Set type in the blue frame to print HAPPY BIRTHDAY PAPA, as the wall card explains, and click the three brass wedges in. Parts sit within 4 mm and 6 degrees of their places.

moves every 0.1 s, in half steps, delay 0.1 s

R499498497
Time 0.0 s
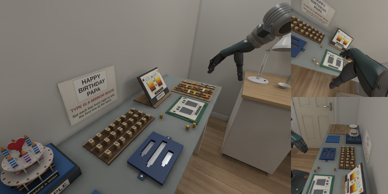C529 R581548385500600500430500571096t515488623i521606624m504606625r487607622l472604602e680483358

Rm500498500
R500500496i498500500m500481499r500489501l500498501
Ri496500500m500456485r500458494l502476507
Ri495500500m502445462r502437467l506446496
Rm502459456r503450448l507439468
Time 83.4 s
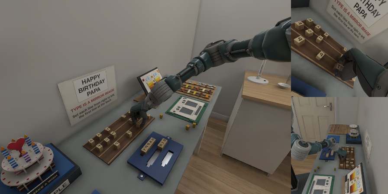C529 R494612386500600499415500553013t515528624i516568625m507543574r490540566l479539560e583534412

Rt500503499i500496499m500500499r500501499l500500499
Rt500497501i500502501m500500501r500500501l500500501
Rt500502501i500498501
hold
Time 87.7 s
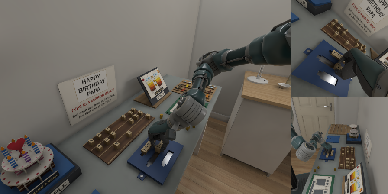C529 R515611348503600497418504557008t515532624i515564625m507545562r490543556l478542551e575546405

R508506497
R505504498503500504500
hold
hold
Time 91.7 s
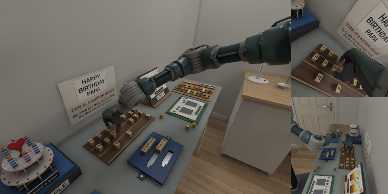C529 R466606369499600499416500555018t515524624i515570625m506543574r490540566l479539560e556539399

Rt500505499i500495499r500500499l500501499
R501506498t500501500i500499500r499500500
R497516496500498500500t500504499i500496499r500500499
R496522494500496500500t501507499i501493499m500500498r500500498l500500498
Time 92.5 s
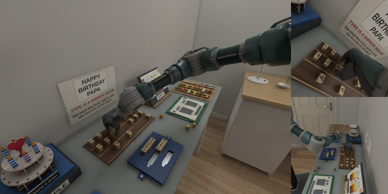C529 R465612368499600499415500553013t515528624i515567625m506543574r490540566l478539560e555542398

R502502496
hold
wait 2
Rt500506500i500495500
hold
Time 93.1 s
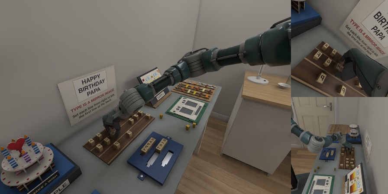C529 R465612368499600499415500553015t515526625i515567626m506543575r490540566l478539560e555542398

Rt500506500i500494500
Rt500501500i500498500
Rt501505498i501494498m500500499r500500499l501501499
Rt501510497i502490497m500500497r500500497l501500497
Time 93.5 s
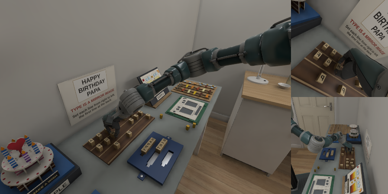C529 R465612368499600499415500553009t515530625i515564626m506543574r490540566l478539560e555542398

Rt501513496i502488496l501500497
Rm500500497r500500497l501500497
R501494498m500500497r500500497l501501497
R501484498m500500497
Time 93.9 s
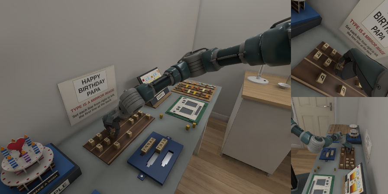C529 R465612368499600499415500553007t515531624i515563625m506543571r490540562l479539556e555542398

R501470498m500500497r500500497l500500498
R501458498m500500497l500500498
R510454494m500500497r500501497l500500498e501476512
R524460488499500497500
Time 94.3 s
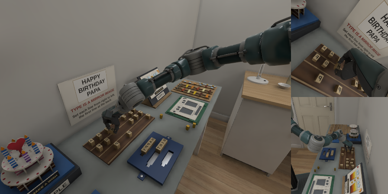C529 R466605368499600499415500553007t515531624i515563625m506543567r490540559l479540553e556538400

R544468475498502495500m500500497r500501498l500501498
R566476464496502494500
R587486452496502494500
R606492442495504493500m500501498r499501499l500501499e534504517
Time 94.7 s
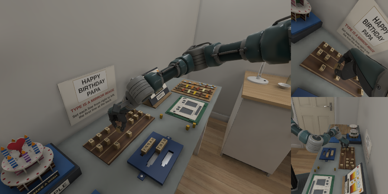C529 R479599361503600497416504554007t515531624i515563625m506543564r490541557l478541551e561537403

R612496438495504493500e530502515
R611502440496502491500
R599508447496502491500m500501500r500502499
R583514455496502491500
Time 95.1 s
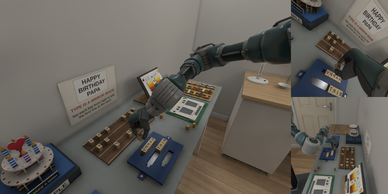C529 R502599349508599493418510556008t515531624i515563625m506545563r490542556l478541551e567539405

R563520465496502494500
R542528474
R524532483499500497500
R511530492e503506499
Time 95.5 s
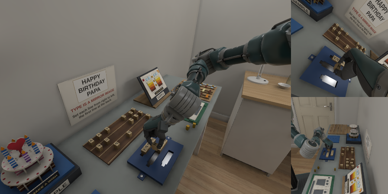C529 R512605343511599491419514557008t515531624i515563625m506545563r490543555l478541551e569544404

R504522497
R501514498
R501508498
hold
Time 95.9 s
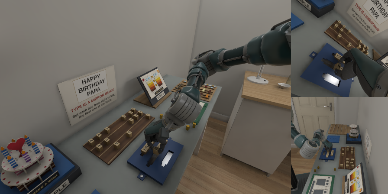C529 R512609343511599491419514556008t515531624i515563625m506545563r490543556l478541551e569544404

hold
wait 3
R504504497502500501500
R505508498503502504500
R504508500503502504500
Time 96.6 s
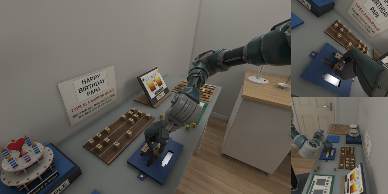C529 R512610344510599492419513557008t515531624i515563625m506545563r490543556l478541551e569545403

R501504503
R496502503
R495502502502500501500
R501504498504500505500
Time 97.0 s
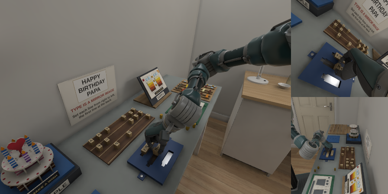C529 R512611344509599493419512557009t515530624i515562625m506545563r490543556l478541551e570545403

R504504497508500511500
R507506495510500516500t502512497
R509506496512500517500
R508506497508500511500
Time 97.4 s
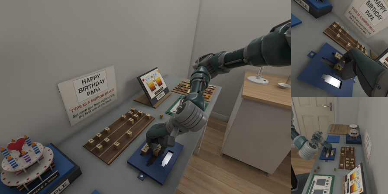C529 R513612344500600500418500558009t515530624i515562625m506545563r490543556l478542551e570548402

R505502498
hold
hold
hold
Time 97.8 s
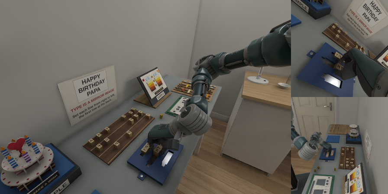C529 R513612344498600501419498558008t516531624i515562625m506545563r490543556l478542551e571548402

R504502497500498500500t501506499i501495499
Rt500499500i500499500
Ri500501500
R503504499t500498500i500501500
Rt500497500i500502500
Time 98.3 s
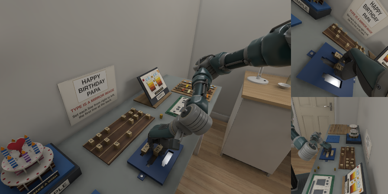C529 R513612345498600500418498557010t516530624i515565626m506545563r490543555l478542551e571548402

R504502497t500496500i500502499
R504496497t499491500i500507499m500498503r500498504l500499503
R502488496t499490500i500506500m500498507
R501476498t499494500m500498507r500498507l501498506
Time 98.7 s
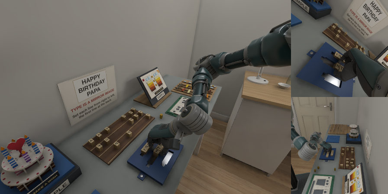C529 R513611345498600500418498557020t515522624i515571625m506543566r490542559l478541553e571548403

R500468500t500499500m500500506r500500504l501499503
R495468511m500501505r500500504e500476513
R487472525r500500502l500500502
R476476546t500501500r500500502
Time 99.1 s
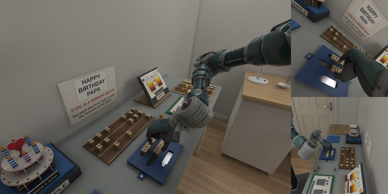C529 R512605347498600501418498557022t515521624i515572625m507544573r490541564l478539556e572544405

R469480565r500500502
R460486583500498500500l500500502
R454488595r500499501
R450490603498498499500r500499501l501500501e535452524
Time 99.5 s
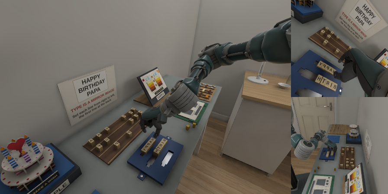C529 R504602365498600500417498556021t515522624i515572625m507544574r490541566l478539559e579535411

R450494603498496499500
R450496603500496500500
R450498603
R453500597500498500500
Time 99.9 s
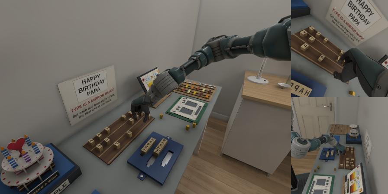C529 R493601387499600499416500554021t515522624i515572625m507544574r490540566l479539559e583529414

R456504590
R464508576500498500500
R469510561
R478516543
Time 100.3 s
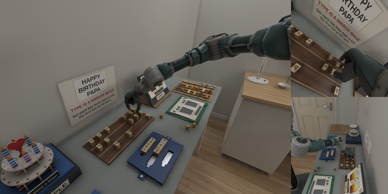C529 R485603404500600499415501553021t515522624i515572625m507544574r490540566l479539559e582528414

R488520528e490502497
R496514512502498501500
hold
hold
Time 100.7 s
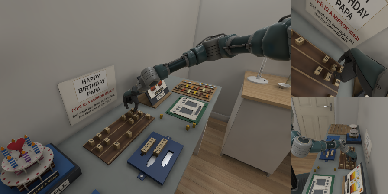C529 R483606408499600499415500552021t515522624i515572625m507544574r490540566l479539559e580528413

R502500496
R502500496
hold
hold
hold
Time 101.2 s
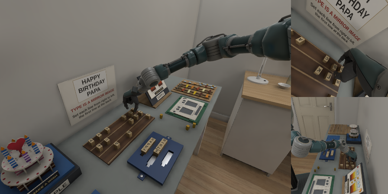C529 R483606408499600499415500552021t515522624i515572625m507544574r490540566l479539559e580528413

Rt500504500i500495500
hold
Rt500501500i500499500
Rt500504499i500496499r500500499
Rt499501500i499499500r500501500
Rt500501500i500498500r500500499
Rt500504500i500494499m500500499r500500498l500500499
Rt500500501i500501500m500500501r500500501l500500501
